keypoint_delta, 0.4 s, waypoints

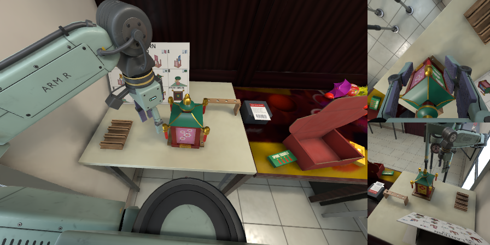R -96 320 263, 1 100 0, -66 0 75, 60. Base. Camera 546, 0 78 63, 100 0 0

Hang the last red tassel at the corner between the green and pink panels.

R461492467499500498499501498 B500500500
